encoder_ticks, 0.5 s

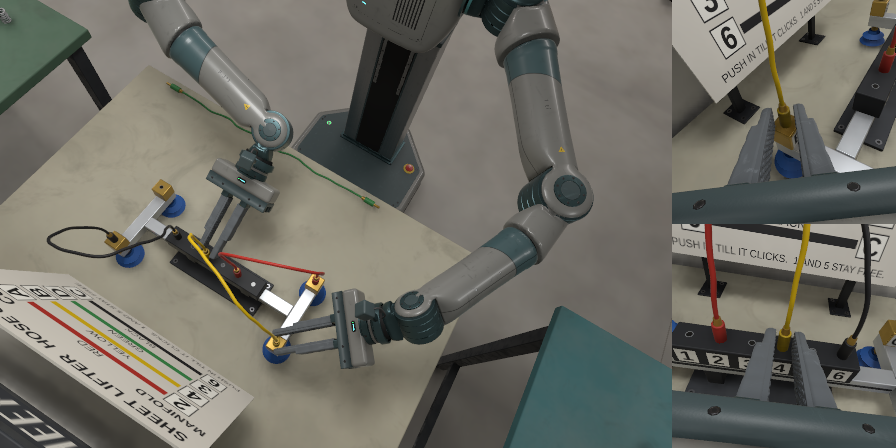R joints 92 17 -106 98 26 -74 99, 805 -20 123, 88 1 -48, 1 -100 0, 19. L joints 81 40 -87 65 128 -34 -52, 879 197 120, 54 -69 -48, -79 -62 0, 22. Torso joints 717. Base. Camera 962 257 949, -38 -11 -92, -51 85 11
3097,2246,846,3165,2345,1203,3174,19,2973,2500,1060,2788,3509,1657,1460,22,717,0,0,2048

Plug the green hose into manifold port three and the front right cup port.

3135,2260,850,3266,2374,1128,3197,19,3007,2573,1040,2871,3504,1652,1490,18,713,0,0,2048
